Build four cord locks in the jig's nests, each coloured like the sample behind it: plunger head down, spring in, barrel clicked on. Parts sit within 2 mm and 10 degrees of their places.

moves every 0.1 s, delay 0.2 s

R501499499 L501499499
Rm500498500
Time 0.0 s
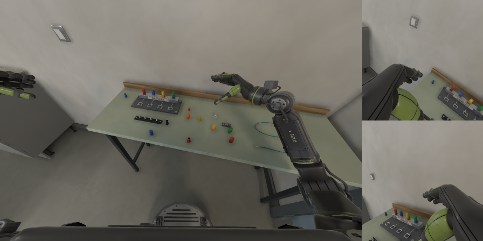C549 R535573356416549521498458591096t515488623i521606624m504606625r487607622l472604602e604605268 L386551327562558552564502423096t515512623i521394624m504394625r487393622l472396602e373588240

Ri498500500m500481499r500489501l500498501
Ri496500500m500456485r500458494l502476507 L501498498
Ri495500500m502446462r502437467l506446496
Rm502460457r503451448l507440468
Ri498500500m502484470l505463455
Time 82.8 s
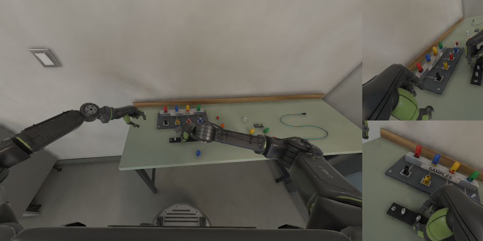C549 R501639340467594497491499600006t515531624i515561626m507543574r490540566l479539560e592592291 L445623354545589500442530424022t515479624i515427625m506456574r490460566l479461560e377574270

Rt500503500i501494500
Rt500503500i501494499
Rt500504500
Rt500502499i500496498
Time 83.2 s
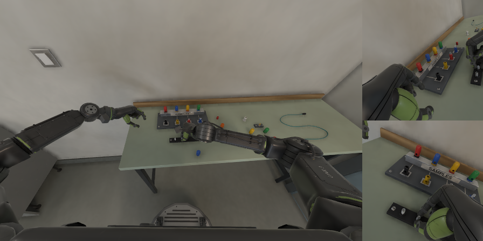C549 R501639340467594498491499600000t515535624i516555626m507543574r490540566l479539560e592592291 L445623354545589500442530424022t515479624i515427625m506456574r490460566l479461560e377574270

Rt501506498i501493498m500500497r500500497l500500498
hold
Rm500500497r500500497l500500497
Rm500500497r500500497
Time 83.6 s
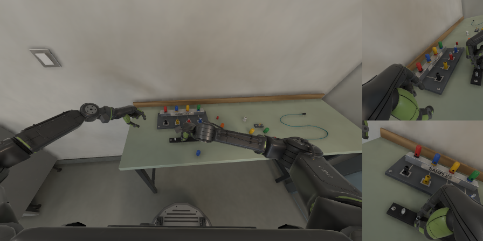C549 R501639340467594498491499600000t515535624i516553626m507543573r490540565l479539558e592592291 L445623354545589500442530424022t515479624i515427625m506456574r490460566l479461560e377574270

Rm500500497l500500498
Rm500500497r500500497l500501498
hold
R501495499m500501498r499501498l500501498
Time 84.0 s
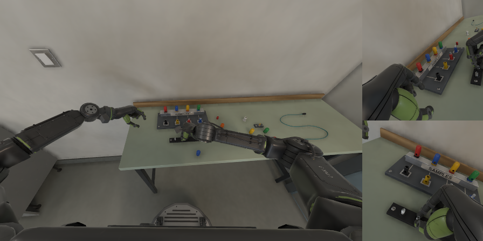C549 R501639340467594498491499600000t515535624i517553626m507543569r490540561l479539556e592592291 L445623354545589500442530424022t515479624i515427625m506456574r490460566l479461560e377574270

R501487500
R500476507500498500500
R497466519500495500500
R493468533500493500500
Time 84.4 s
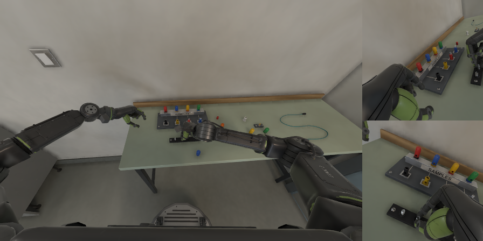C549 R501636340467594497490499600000t515535624i517553626m507544567r490541559l478541554e592589293 L445623354545589500442530424022t515479624i515427625m506456574r490460566l479461560e377574270

R490478544500492500500e481479521
R489490548500492500500e476484519
R490499546500492500500e473490516
R493506534501495501500e477496511
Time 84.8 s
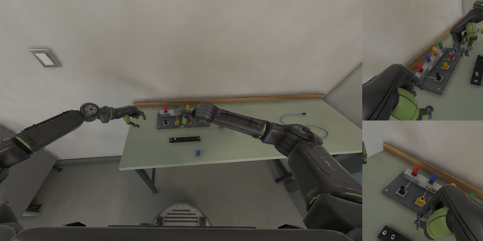C549 R497624356468595494480500598000t515535624i517553626m507544566r490541559l478541553e585580301 L445622354545589500442530424022t515479624i515427625m506456574r490460566l479461560e377574270

R497511516501498501500e486503504
R500510503
R501505499
hold
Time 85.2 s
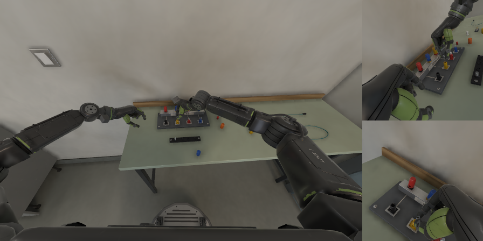C549 R494628368468594491473500596000t515535624i517553626m507544566r490541559l478541553e579580303 L446623354545589500442530424022t515479624i515427625m506456574r490460566l479461560e377574269

R501500499
hold
hold
hold
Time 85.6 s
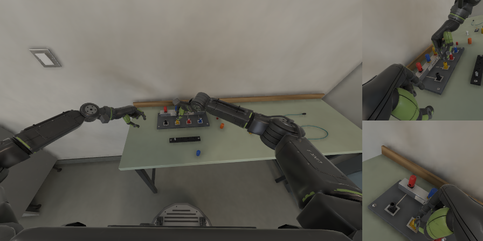C549 R494629369468594492473499596000t515535624i517553626m507544566r490541559l478541553e579581303 L445623354545589500442530424022t515479624i515427625m506456574r490460566l479461560e377574270

R501502499
R502505499
R501506499
R501505499
hold
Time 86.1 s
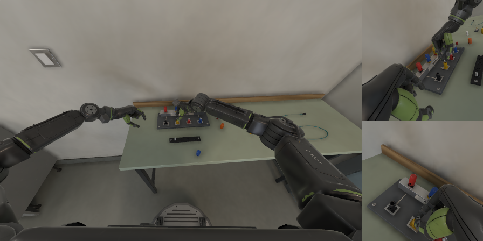C549 R494631369468594492473499596000t515535624i517553626m507544566r490541559l478541553e578582303 L446623354545589500442530424022t515479624i515427625m506456574r490460566l479461560e377574270

hold
hold
R501500499t500503499i500497499
Rt500501500i500499500
R501500499t500498500i500502500
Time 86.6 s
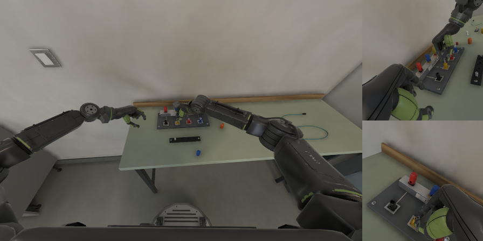C549 R494632369468594492473499596000t515535624i517553626m507544566r490541559l478541553e578582303 L446623354545589500442530424022t515479624i515427625m506456574r490460566l479461560e377574270

Rt500496500i500504500
Rt500491500i499512499m500500502r500500502l500500501
R502498499t500491500i498515498m500499505r500500503l500500502
R503492499t500497500i499509498m500500505r500500504
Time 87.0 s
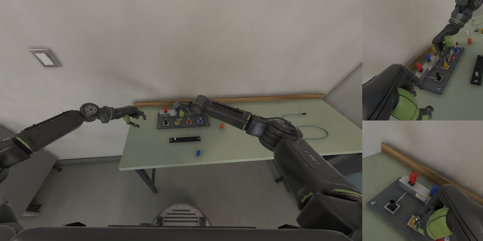C549 R494632369468594492473499596002t515532624i517554626m507544566r490541559l478541553e578582303 L446623354545589500442530424022t515479624i515427625m506456574r490460566l479461560e377574270

R505485497t500502500i499503500m500499504r500501503l500500502
R505483483500501501500i500499501m499500502r500500502
R504484467500503501500m499500502r500500502l500500502
R503490455500504500500t500501500
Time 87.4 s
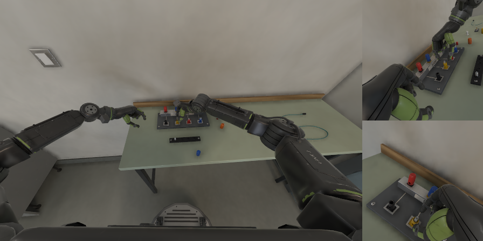C549 R495629368468594492474499596012t515528624i515566625m507543572r490541563l478541556e582581302 L446623354545589500442530424022t515479624i515427625m506456574r490460566l479461560e377574269

R501497450499504500500r500500502e517506490
R499505453499504501500m500500501r500499501l501500501e513509490
R498509460500503501500r500499501
R497511475500502500500
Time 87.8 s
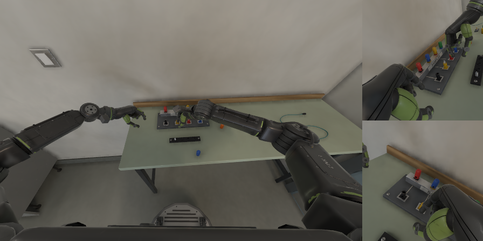C549 R496625349467594494479499598010t515529624i515565626m506543574r490541565l478541558e589584298 L445622354545589500442530424022t515479624i515427625m506456574r490460566l479461560e377574270

R498511489l500499501
R498507497
hold
Rl501499501
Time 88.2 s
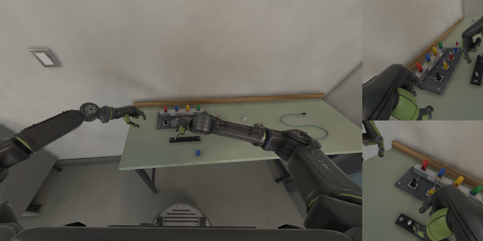C549 R495630340466594495482499598010t515529624i515565626m506543574r490540566l478540559e589588296 L445622354545589500442530424022t515479624i515427625m506456574r490460566l479461560e377574270

hold
R501499499
R500504499
R498509498
R496513497
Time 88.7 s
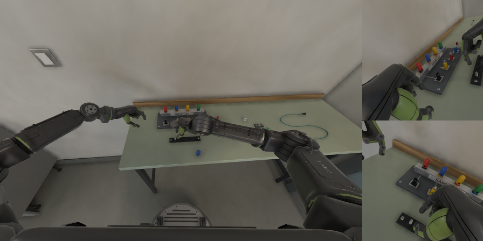C549 R494631340466594495482499598010t515529624i515565626m506543574r490540566l479539560e589588295 L446622354545589500442530424022t515479624i515427625m506456574r490460566l479461560e377574270

R495514497
R496513498
R498508499
R499504499
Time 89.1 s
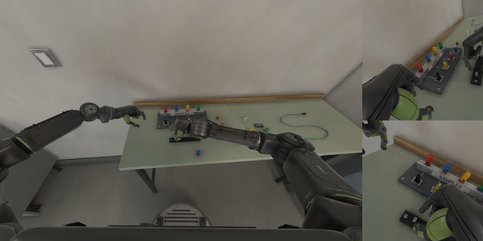C549 R492637340466594494482499598010t515529624i515565626m506543574r490540566l479539560e587592295 L445622354545589500442530424022t515479624i515427625m506456574r490460566l479461560e377574270

hold
hold
hold
Rt500505500i500494500
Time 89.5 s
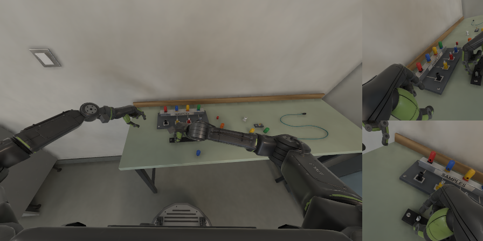C549 R492639340466594494482499598010t515529624i515565626m506543574r490540566l479539560e586592294 L446622354545589500442530424022t515479624i515427625m506456574r490460566l479461560e377574270

hold
Rt500505500i500494500
Rt500504500i501494500
Rt500504500i501494500
Rt500504500i501494499
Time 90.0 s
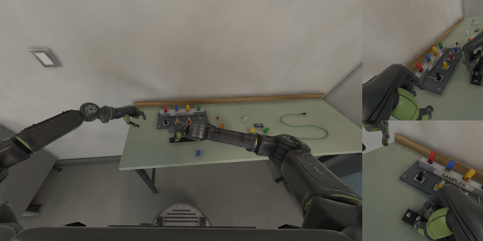C549 R492639340466594495482499598001t515535624i516557626m506543574r490540566l479539560e586592294 L446622354545589500442530424022t515479624i515427625m506456574r490460566l479461560e377574270

Rt500501500i500497499
Rt501506498i501494498m500500498r500500499l500501498
Ri501494498m500500497r500500497l501500497
Rt501507498i501493498m500500497l501500497
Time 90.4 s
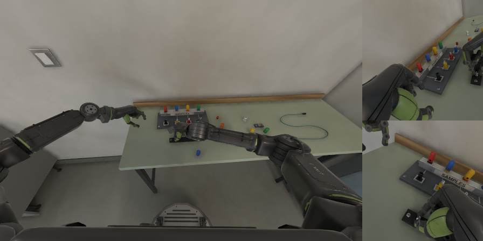C549 R492639340466594495482499598000t515536625i516554626m506543574r490540566l479539559e586592294 L446622354545589500442530424022t515479624i515427625m506456574r490460566l479461560e377574270

Rm500500497r500500497l500500497
Rm500500497r500500497
Rm500500497l500501498
R501495499
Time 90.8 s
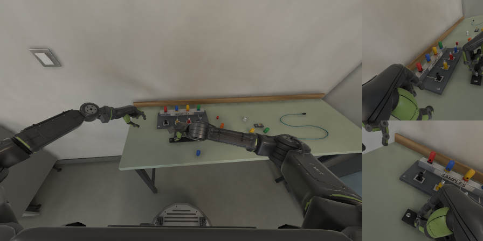C549 R492639340466594495482499598000t515536624i516554626m506544570r490540562l479539556e586592294 L446622354545589500442530424022t515479624i515427625m506456574r490460566l479461560e377574270

R501489499m500501498r500501498l500501499
R499481504500499500500e499487508
R494473512499497500500
R488470522500495500500
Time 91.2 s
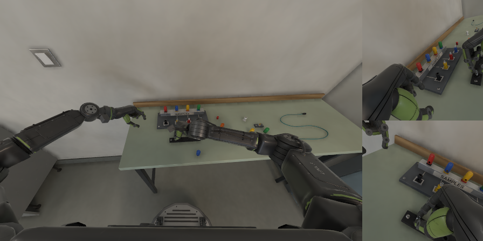C549 R491634340466594494482499598000t515536624i516554626m506544567r490541560l478541554e586590296 L445622354545589500442530424022t515479624i515427625m506456574r490460566l479461560e377574270

R483474530500493500500
R480482536500493500500
R479492539500493500500
R481500537501494500500
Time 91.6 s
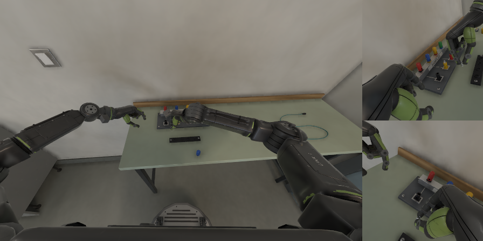C549 R484624353467594491473500596000t515536624i516554626m506545567r490541559l478541554e578582303 L445623354545589500442530424022t515479624i515427625m506456574r490460566l479461560e377574270

R484505532501495501500
R490509522501497501500
R496510509501499500500e488499502
R500508501e495501500
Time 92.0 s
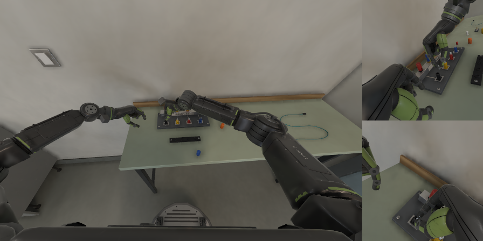C549 R477626367468594488465500594000t515536624i516554626m506545567r490541559l478541554e566580307 L446623354545589500443530424022t515479624i515427625m506456574r490460566l479461560e377574269

R502503499e497502500
hold
hold
hold
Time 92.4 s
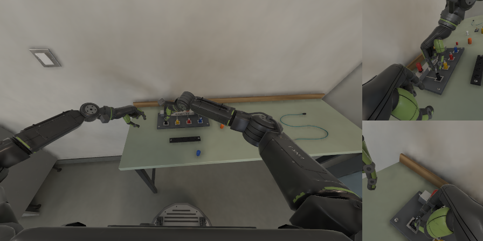C549 R477629367468594489465499594000t515536624i516554626m506545567r490541559l478541554e565580307 L446622354545589500442530424022t515479624i515427625m506456574r490460566l479461560e377574270

R500502498
R501505498
R501506498
R501505498
R501503498
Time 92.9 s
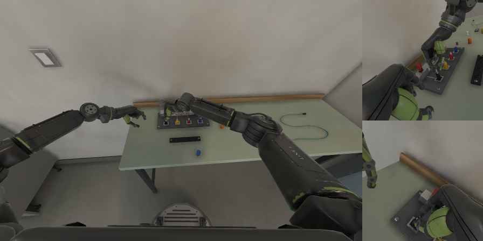C549 R477631367468594489465499594000t515536624i516554626m506545567r490541559l478541554e565582306 L446622354545589500442530424022t515479624i515427625m506456574r490460566l479461560e377574270

hold
hold
hold
Rt501503499i501497499
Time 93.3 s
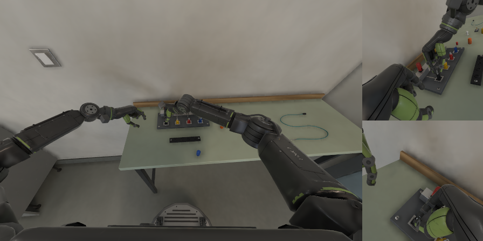C549 R477632367468594489465499594000t515536624i516554626m506545567r490541559l478541554e565582306 L446622354545589500442530424022t515479624i515427625m506456574r490460566l479461560e377574270

Rt500501500i500499500
R501499499t500498500i500502500
Rt500496500i499504500
Rt500490500i499512499m500500502r500500502l500500501
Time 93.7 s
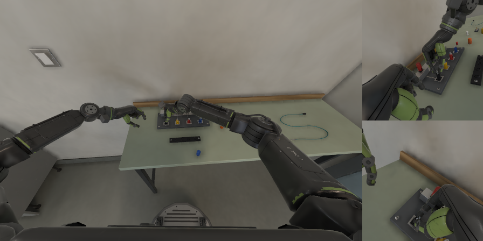C549 R477632367468594489465499594000t515535625i516555626m506545567r490541559l478541554e565582306 L446622354545589500442530424022t515479624i515427625m506456574r490460566l479461560e377574270

Rt500479500i499523499r500499503l500500502
Rt500484500m500500502r500498503
Rm500500502r500499503l500500502
Ri500503500m500499505
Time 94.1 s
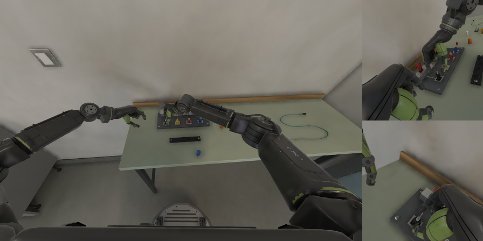C549 R477632367468594489465499594028t515518625i515575625m506545569r490540562l478541556e565582306 L446622354545589500442530424022t515479624i515427625m506456574r490460566l479461560e377574270

Rl500500502
Rr500501502l501499503
Rm500500501r500501502
Rl501499501
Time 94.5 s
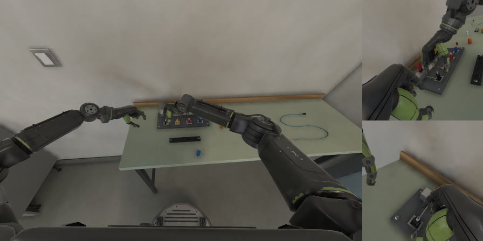C549 R477632367468594489465499594031t515515625i515578625m506544573r490539564l478540558e565582306 L446622354545589500442530424022t515479624i515427625m506456574r490460566l479461560e377574270

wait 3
R503495499
R505487500
R515483500500502500500
R529484498500506500500
